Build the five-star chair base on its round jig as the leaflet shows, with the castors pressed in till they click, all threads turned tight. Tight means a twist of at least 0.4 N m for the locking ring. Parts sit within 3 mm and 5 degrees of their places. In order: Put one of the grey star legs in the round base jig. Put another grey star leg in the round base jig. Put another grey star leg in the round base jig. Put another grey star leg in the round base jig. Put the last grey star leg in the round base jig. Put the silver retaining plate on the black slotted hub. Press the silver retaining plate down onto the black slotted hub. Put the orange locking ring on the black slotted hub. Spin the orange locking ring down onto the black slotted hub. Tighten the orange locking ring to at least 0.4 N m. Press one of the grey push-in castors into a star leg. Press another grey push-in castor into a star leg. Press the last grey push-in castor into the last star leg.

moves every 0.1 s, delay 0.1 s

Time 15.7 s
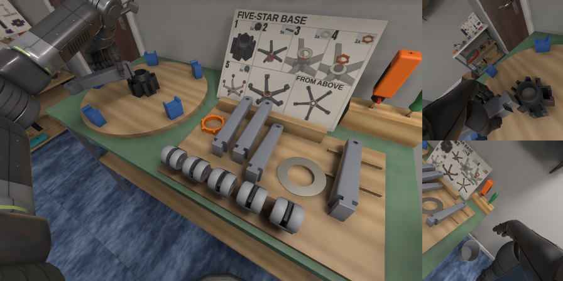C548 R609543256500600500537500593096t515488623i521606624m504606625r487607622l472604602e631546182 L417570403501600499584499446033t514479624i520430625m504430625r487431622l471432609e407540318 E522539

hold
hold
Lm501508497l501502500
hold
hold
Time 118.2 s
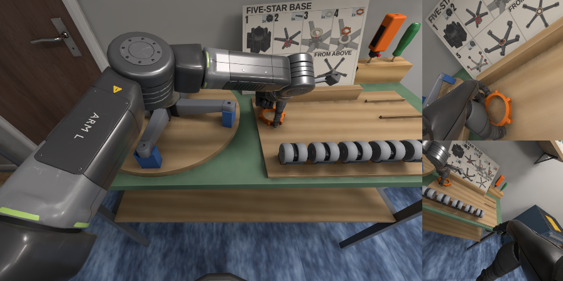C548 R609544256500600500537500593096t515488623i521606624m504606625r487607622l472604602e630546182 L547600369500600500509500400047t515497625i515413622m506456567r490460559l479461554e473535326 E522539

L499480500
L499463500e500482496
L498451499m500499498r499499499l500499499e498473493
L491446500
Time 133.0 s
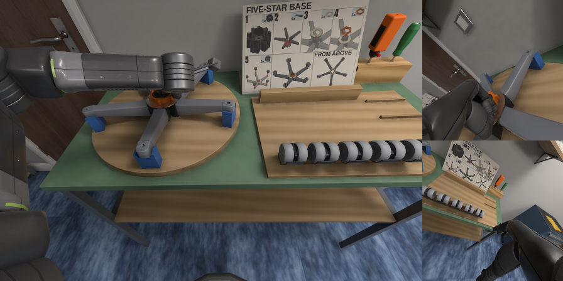C548 R609543256500600500537500593096t515488623i521606624m504606625r487607622l472604602e630546182 L466582377484594529545533417000t521456580i518454624m506457574r490460567l478462560e410530318 E522539

L473500484i500503499
L471499492
L469500499i500499500
L470500507i499497501
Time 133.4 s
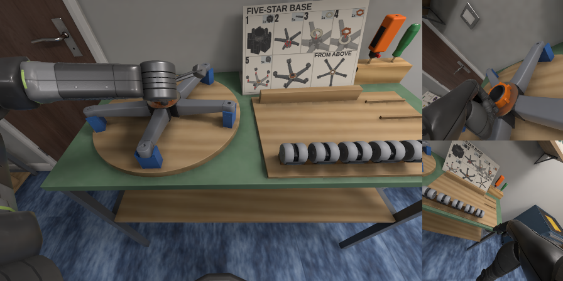C548 R609544256500600500537500593096t515488623i521606624m504606625r487607622l472604602e630546182 L456583373484595529545533417000t521456580i518458622m506457574r490460567l478462560e401532312 E522539

L472500514i499495502
L477499521i498492503
L484499528i499493503
L493499532e507496505
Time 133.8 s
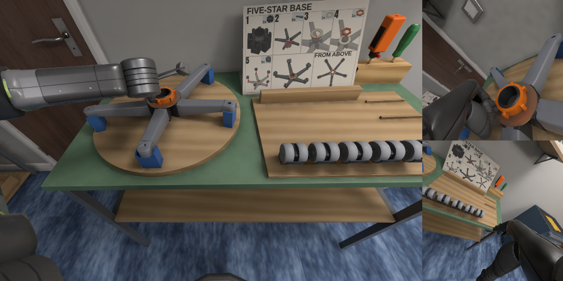C548 R609544256500600500537500593096t515488623i521606624m504606625r487607622l472604602e631546182 L447583380484595528545532417000t521456580i518455624m506457574r490460567l478462560e396535309 E522539

L503499533i499496501
L513498529i499496501
L520499525i499497501
L519497517
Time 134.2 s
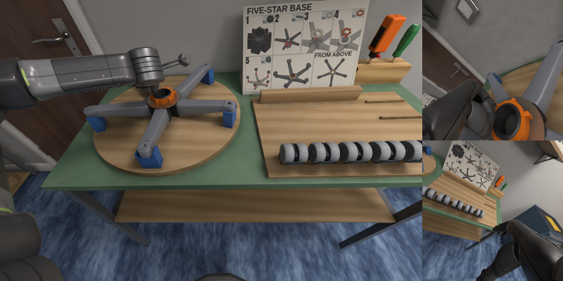C548 R609544256500600500537500593096t515488623i521606624m504606625r487607622l472604602e631546182 L450583392484595528545532417000t521456580i517451625m506457574r490460567l478462560e403533314 E522539

L512495509i499498501
L504487502i500499500
L500477498i500501499e501489497
L501473494496500497500e499487495
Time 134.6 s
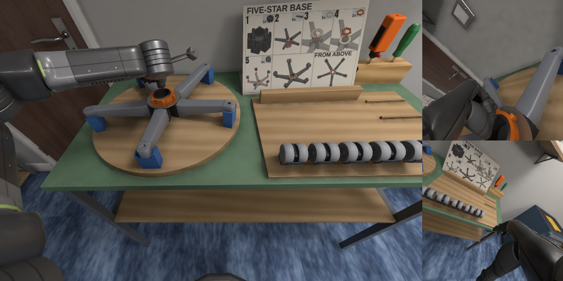C548 R609544256500600500537500593096t515488623i521606624m504606625r487607622l472604602e630546182 L453579394484595528545532417000t521456580i517452625m506457574r490460567l478462560e406531315 E522539

L504480488490500494500i500499500
L506490484485500492500
L507496481483500491500i500498501
L506498485486500492500i500498501
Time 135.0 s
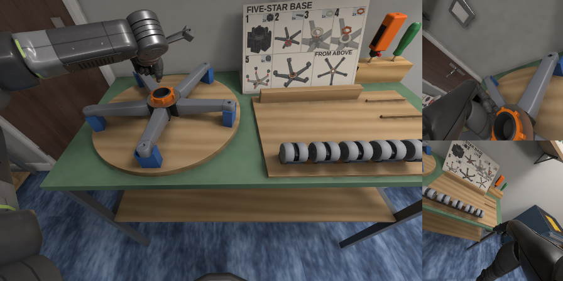C548 R609543256500600500537500593096t515488623i521606624m504606625r487607622l472604602e630546182 L456574388493599512547514413000t521456580i518454624m506457574r490460567l478462560e406528314 E522539

L503498491
L500499497497500499500
hold
hold
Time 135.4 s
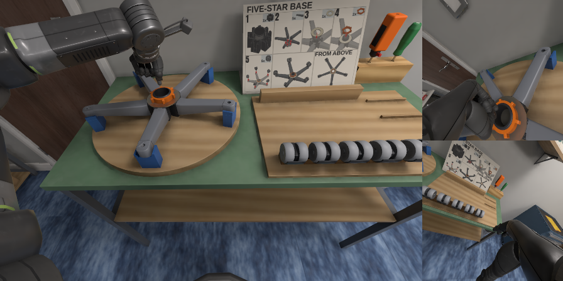C548 R609543256500600500537500593096t515488623i521606624m504606625r487607622l472604602e630546182 L457573386497600505547506412000t521456580i518452625m506457574r490460567l478462560e406528314 E522539

L501499496497500498500
L502499493495500497500
L502498494495500497500
hold
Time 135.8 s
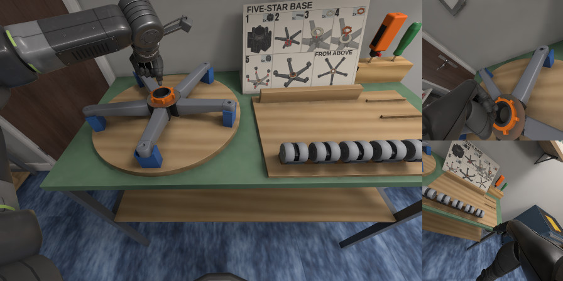C548 R609543256500600500537500593096t515488623i521606624m504606625r487607622l472604602e630546182 L458573384499600500547501412000t521456580i518452625m506457574r490460567l478462560e406527314 E522539

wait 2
Lt500500502i499497501
L499499499t499502518i499483504m499499512
Lt497519538i501468504m499486534
Lt495542541i502453500m499463547l501499500
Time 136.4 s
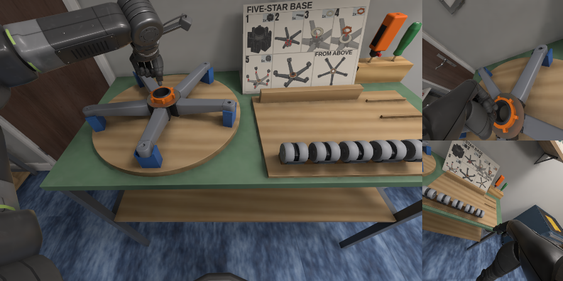C548 R609543256500600500537500593096t515488623i521606624m504606625r487607622l472604602e630546182 L458573384500600500547500412000t521456591i517442627m506457582r490460567l478462560e406527314 E522539

Lt495552524i504461497m501443537
Lt497537506i503477497m501457517
Lt499518498i503487497m501475502
Lt500507498i504494498m501488499
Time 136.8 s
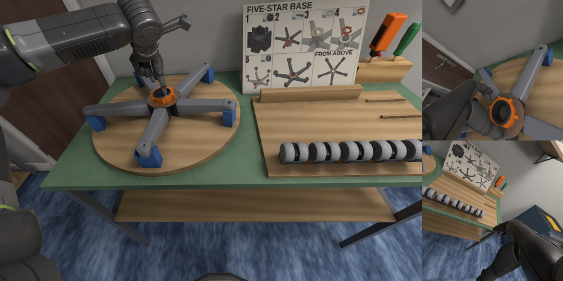C548 R609543256500600500537500593096t515488623i521606624m504606625r487607622l472604602e630546182 L458573384500600500547500412091t515507624i520400626m506403626r490460567l478461560e406527314 E522539

Lt500504499
hold
hold
hold
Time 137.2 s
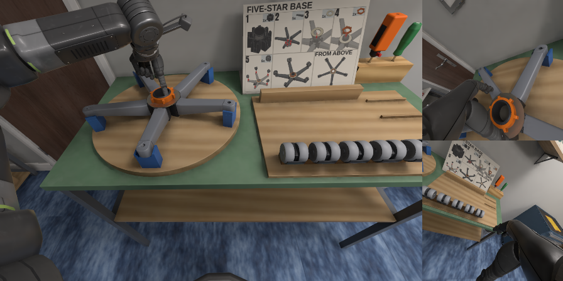C548 R609543256500600500537500593096t515488623i521606624m504606625r487607622l472604602e630546182 L458573384500600500547500412096t515513623i524398625m507394625r490460567l479461560e406527314 E522539

L500501499500496500500t500495501i500503500m500505500
L500503499501491500500i500503500
L500505500501487500500t500495501m500505500
L499505500500485500500t500496501m500504500
L499508500500485500500i500496498
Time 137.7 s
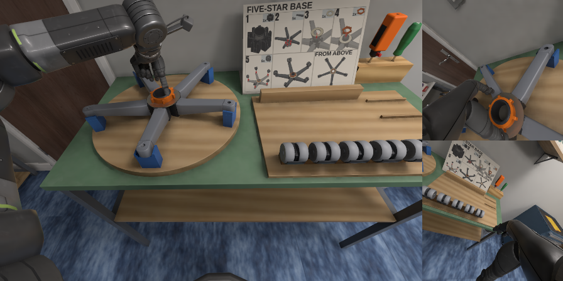C548 R609543256500600500537500593096t515488623i521606624m504606625r487607622l472604602e630546182 L458574384500600500555500417091t515508624i523404627m507399625r490460567l479461560e408527315 E522539

L499511500500486499500t500498500i500495498
L500516500500491499500t500494501i500494498m500502500r500500499e507503505
L499518499t500500499i501493498m499500500e504502503
L499513499500499500500t500501500i501496498e501501501
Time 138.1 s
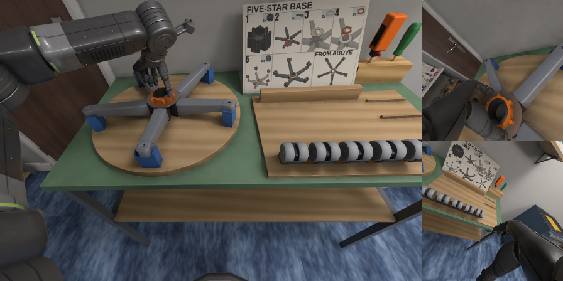C548 R609543256500600500537500593096t515488623i521606624m504606625r487607622l472604602e630546182 L458580384501600500570500428084t515502625i523404627m507402625r490460566l479461560e412528318 E522539

Li501498498m500499500e501501501
L500499499i500498499
Li500497498
Li500496498
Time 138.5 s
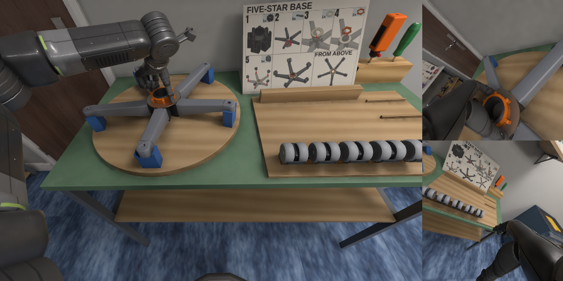C548 R609543256500600500537500593096t515488623i521606624m504606625r487607622l472604602e630546182 L458583384501600500570500428086t515505625i523405627m506402625r490460566l479461560e412529318 E522539

Lt500496500i500491498m500505500
hold
Lm500505500
L499499499500501500500t500497500m500505500
Lt500497500m500505500
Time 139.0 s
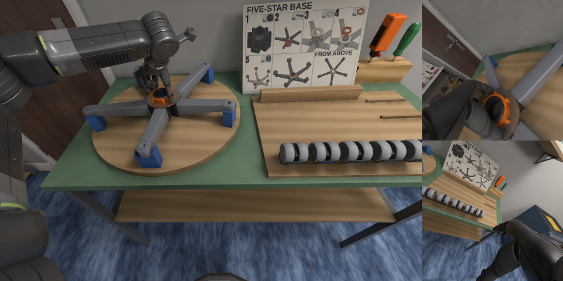C548 R609543256500600500537500593096t515488623i521606624m504606625r487607622l472604602e630546182 L458583384501600500570500428083t515501625i523398626m506407625r490460566l479461560e412529318 E522539

Lt500497499m500505500
Lt500497499m500501500
Lt500496500
L500499499501505500500t500498501i500499500m500501500
L500499499501513500500t500483500i500506502m500509499r500499499l500500499
